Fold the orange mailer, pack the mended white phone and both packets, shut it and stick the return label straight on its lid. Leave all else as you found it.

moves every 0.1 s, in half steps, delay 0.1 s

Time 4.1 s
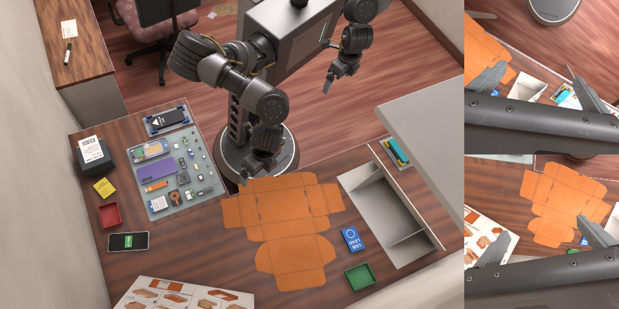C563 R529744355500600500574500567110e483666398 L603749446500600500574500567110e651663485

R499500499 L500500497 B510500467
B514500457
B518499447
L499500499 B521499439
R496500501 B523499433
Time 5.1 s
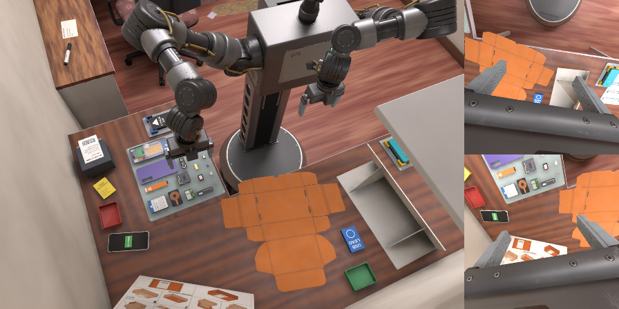C563 R476744365500600500596500530110e453666421 L581748415500600500596500529110e643663433

B525498426
B523498432
B521499437
B519499446
B516499455
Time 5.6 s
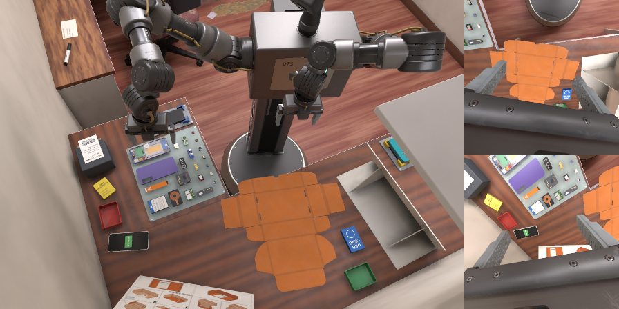C563 R447744381500600500600500504110e440666442 L562748402500600500600500504110e626663402

R503498500 L504500502 B512499463
R503498500 B509500474
B505500485
R504498499
hold
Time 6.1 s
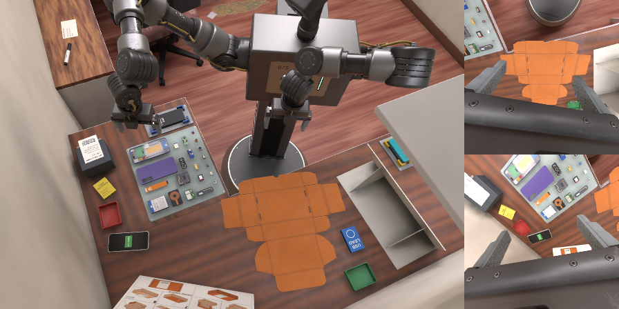C563 R438744389500600500600500493110e436666452 L554749398500600500600500493110e616663390

hold
hold
hold
hold
R499500501
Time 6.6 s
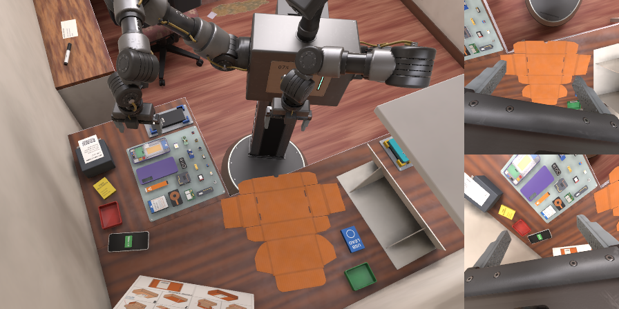C563 R438744389500600500600500493110e437666452 L554748398500600500600500493110e616663390

R497502503499498499500
R490506507497496497500
R482510510494494497500
R477516513493492495500
R474522516492488494500
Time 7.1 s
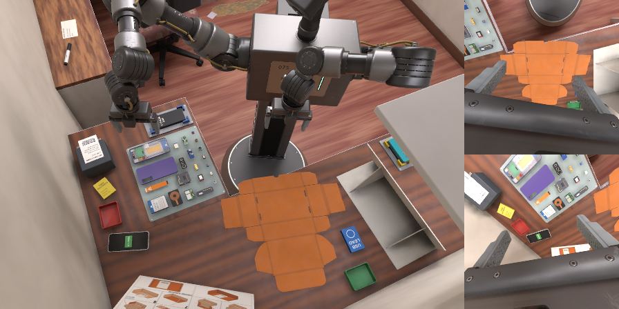C563 R435745391502600497600498497110e434668455 L554748398500600500600500493110e616663390

R472528517492486494500
R474536518490484492500
R475544517488480492500
R478554514485474492500
R485562511483470491500
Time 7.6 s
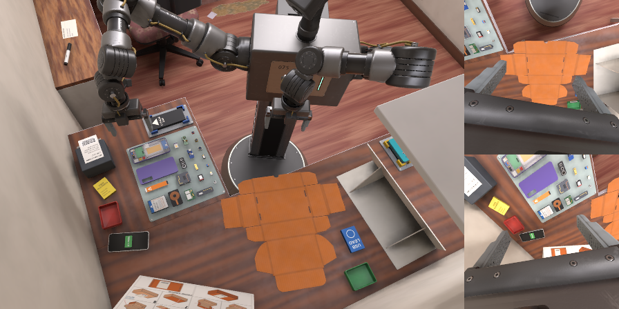C563 R428755395511599488599491514110e425680465 L554748398500600500600500493110e616663390

R496572504483468491500
R509578495482464489500
R524584481479460489500e464600508
R540586469478458488500e466614493
R556586455477454486500e472618474
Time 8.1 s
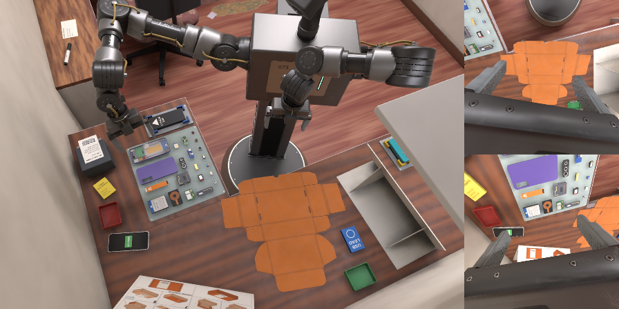C563 R430776393527593477586487548110e414703472 L554748398500600500600500493110e616663390

R572584443475452487500e478616458
R591576434472448490500
R607564425472444493500e498604421
R620554421472442496500e511592404
R632540419469438498500e521576389
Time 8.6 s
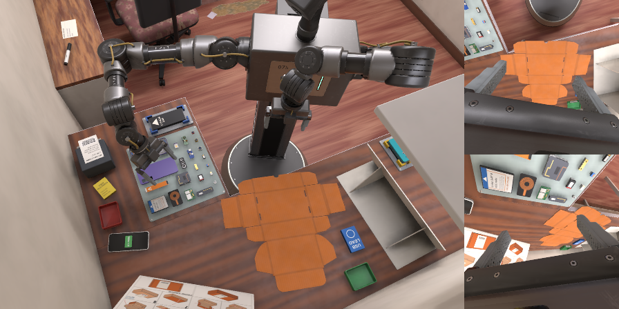C563 R454797376549583474551496586110e410735457 L554748398500600500600500493110e616663390

R640532425470438500500e532560383
R644522432472438501500e542542376
R642514439474440504500e553528371
R640508446474440507500e563512370
R637502455473438511500e572494373
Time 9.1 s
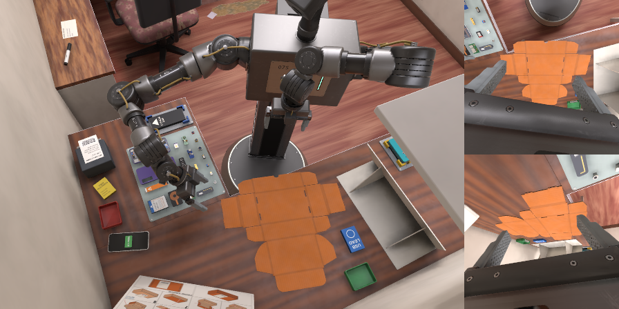C563 R492805357560579487493522597110e420750424 L554748398500600500600500493110e616663390

R625496463471438515500e577476382
R618492469471438518500e584462390
R603490474473442521500e589450398
R590490478473444524500e589442414
R578488479472446525500e590440427
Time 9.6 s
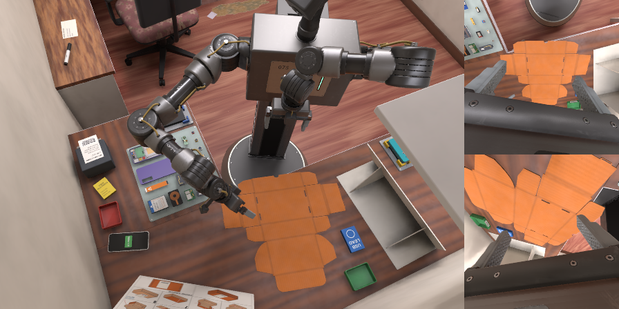C563 R525803347550586499437538568110e442742392 L554749398500600500600500493110e616663390

R565486479472448525500e587434438
R552488480474452528500e589428449
R544486480474456528500e590430459
R532482479476460527500e579434472
R525482480479464527500e575442478
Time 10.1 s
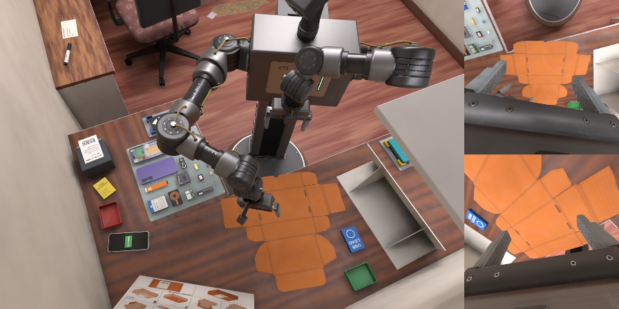C563 R540800341527596494406528521110e467724376 L554748398500600500600500493110e616663390

R519484480480468526500e572450484
R512484481483472523500e560450492
R508484482486476521500e548456497
R507486483488480516500e544466498
R504488486491486514500e537474499
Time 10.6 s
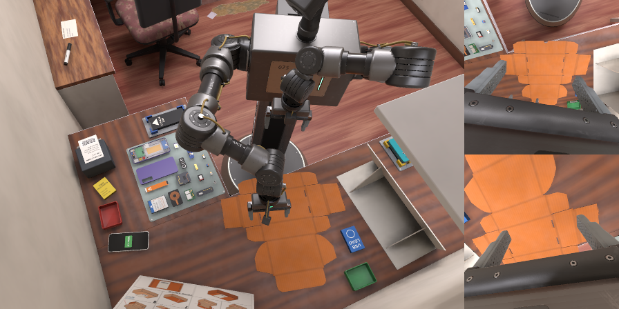C563 R544796336509598484401507491110e484710372 L554749398500600500600500493110e616663390

R502490490494490511500
R502494496495494507500
hold
hold
R509524481499500499460 L515512481499476501460
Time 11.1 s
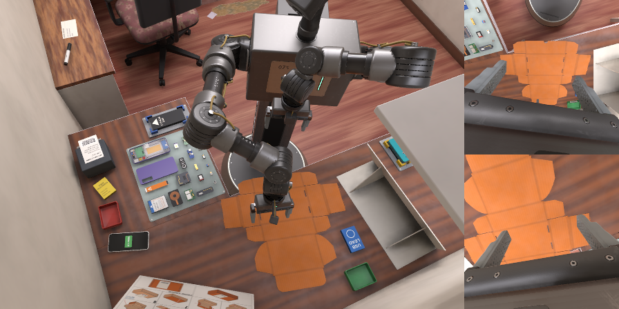C563 R545794334503598480401500484110e490706372 L554749398500600500600500493110e616663390

R520554460497500500460 L532528461497452503460
R531582442497500500460 L547542439496430504460
R540594431497500500460 L558548424496416504460
R542602427497500500460 L561552421494410505467
R539602427496500498460 L562552425493410504500
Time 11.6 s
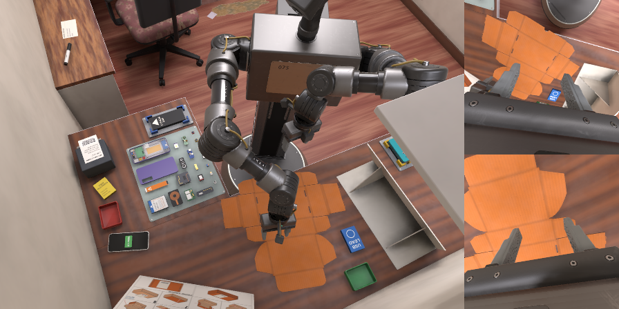C563 R552813321503598478401500484063e501719368 L565758384499600496587503549062e624670382

R533598438496500498460 L560550427493410504500e548538470
R528590450494500500460 L560550427493408504500e548538473
R519568470 L560552427494408505500e544542474
R506544489 L559556428494410505460
R499528499 L556564428493412507460
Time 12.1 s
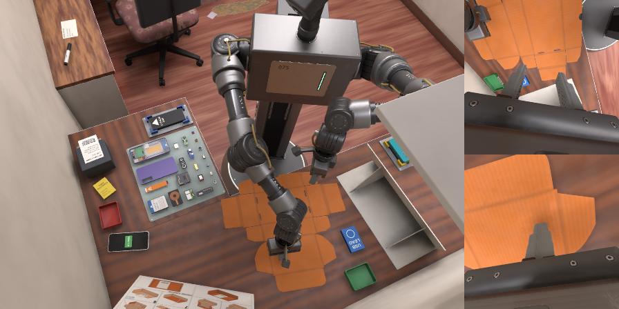C563 R559835308503597476401500484000e522741370 L582773363500600490519510598043e638682373

R500520500499500499500 L555572426492414510464
R500516500 L556580428492416512500
R500514500 L559588428491414514500
R501508499 L558590427491416514500
L556590425492416515500e542576487
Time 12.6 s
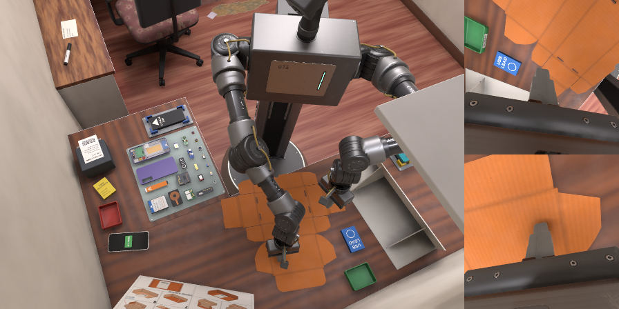C563 R558839308504597476401500484000e523745370 L597794344501599484440513579000e651700365

L553590425491416517500e537576491
L555590426491416514500e532576493
L556590428491416514500e523576496
L555590429491418514500
L540584443492438512500
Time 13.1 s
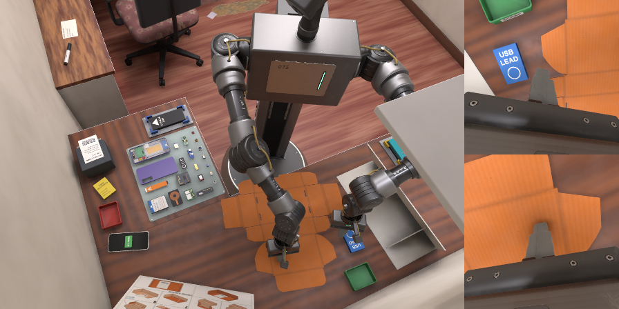C563 R558839308504597476401500484000e524745370 L613819324503598478401505510000e659722362

L522576461494460508500
L507560481496480504500
L495540491
L492518497
hold
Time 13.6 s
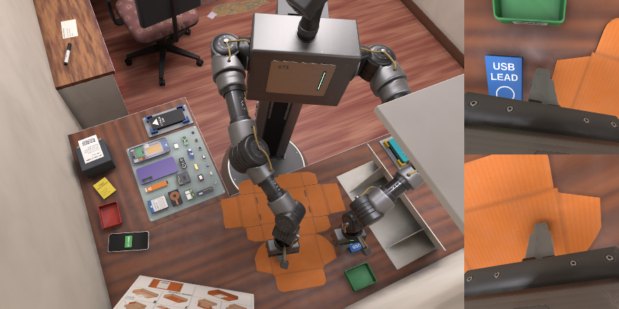C563 R558839308504597476401500484000e524745370 L617835317504597476401500484000e659737362

L499500499
hold
hold
hold
L499502496
hold
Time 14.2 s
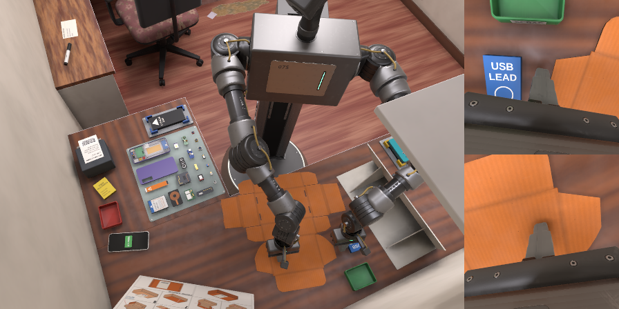C563 R558839308504597476401500484000e524745370 L617835317504597476401500484000e659737362

hold
hold
L497516497
R503510497 L497528497
L494526497
L492516497
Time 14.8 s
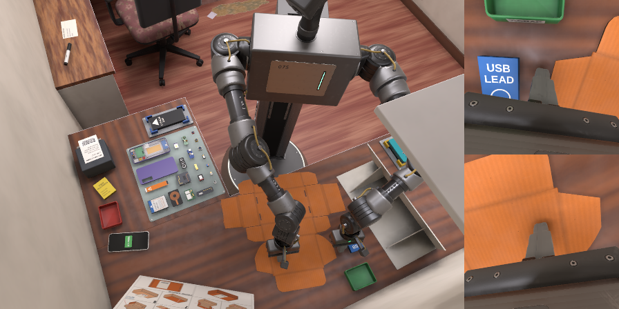C563 R558839308504597476401500484000e524745371 L616838317504597476401500484000e658739362

L489510497
L486506496
L486504496501500501500
L489500497
L494492497
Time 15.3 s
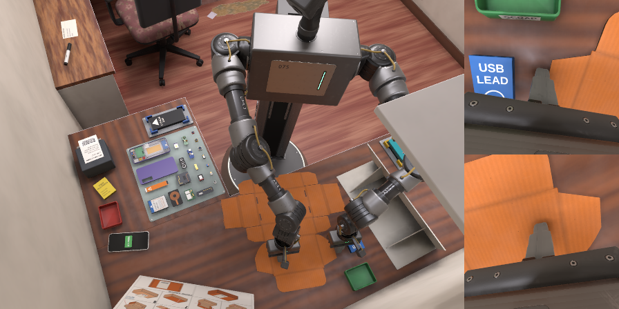C563 R558839308503597475401500484000e524745371 L614840317504597476401500484000e655741361

L496486496
L493478495
L488472495
L482468495
L476468495
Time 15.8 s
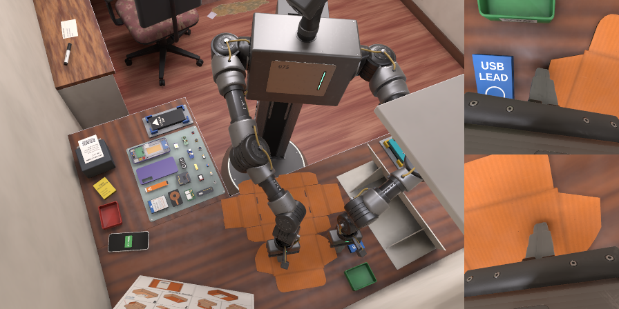C563 R558839308504597476401500484000e524745371 L613835316504597476401500484000e655738361

L468470494
L461474492e469480493
L452486492e461488492
L448498490
L447512489498500513500
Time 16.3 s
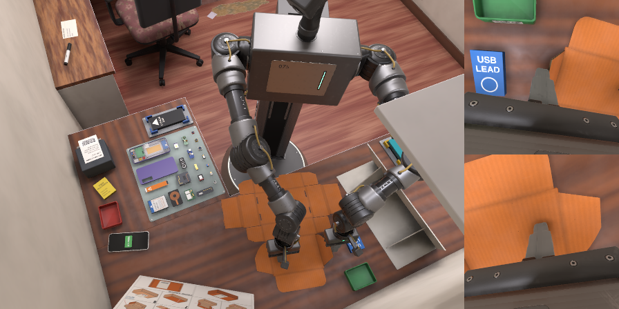C563 R558839308503597475401499484000e524746371 L606827315504597476401500484000e649733360

L450518489497500524500
L457530491496500528500
L459538491494500527500
L468540494496500522500
R500508500 L479536495498500515500
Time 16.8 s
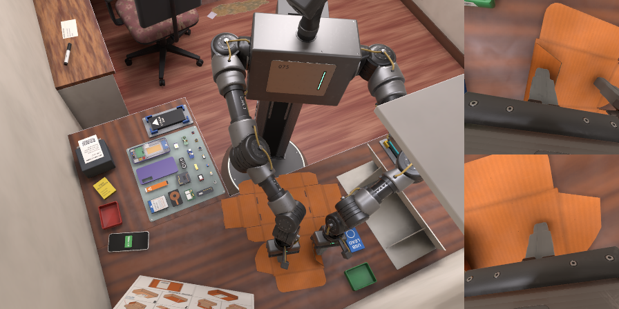C563 R558839308504597475401500484000e524745371 L593833313486595473403482484000e649740360

R493494498 L490526495500500508500
R480480496 L497516497
R445474490 L500512500
R409482485
R389496482
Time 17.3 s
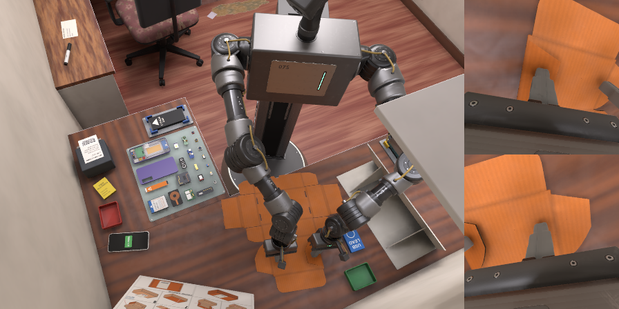C563 R553836307504597475401500484000e518742369 L590838312479594472405474484000e651745361

R395510482
R431520487
R469526493
R494524497
R506516500
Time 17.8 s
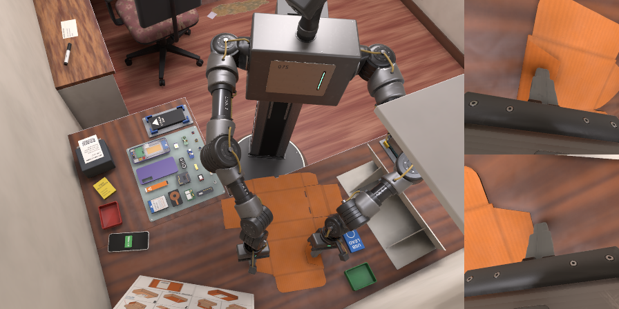C563 R531838304504597476401500484000e502742368 L590838312479594472405474484000e651745361

R511508501
R514504501
R513500502
R507496499
R504492499
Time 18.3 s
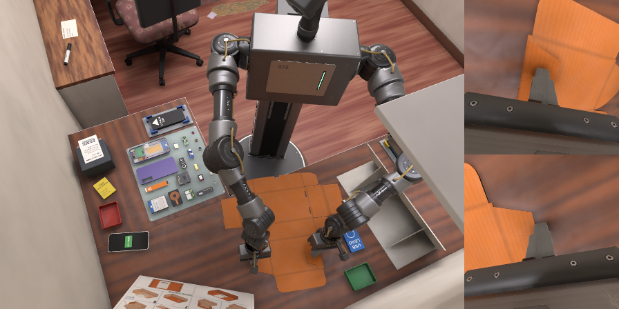C563 R533840304504597475401500484000e504743368 L590838312479594472405474484000e651745361

R506486500
R508478500
R513472499e500474497
R518468500e506468497
R525468501
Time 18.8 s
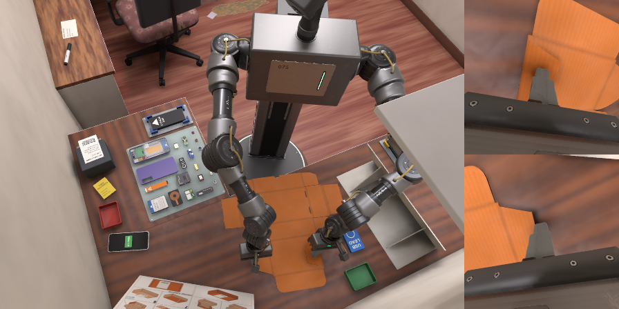C563 R534835304503597475401499484000e503739368 L590838312479594472405474484000e651745361

R532470503
R539476505
R546486507
R552498507502498496500
R552510507502500487500
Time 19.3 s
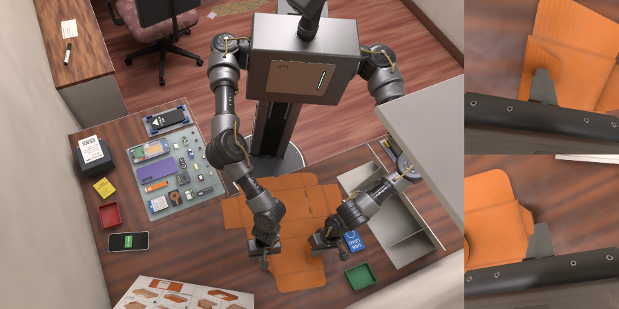C563 R541827305503597475401499484000e507734368 L590838312479594472405474484000e651745361

R552520507504500478500
R545530505506500473500
R542538505504500472500
R532540503504500478500
R520536501504500483500
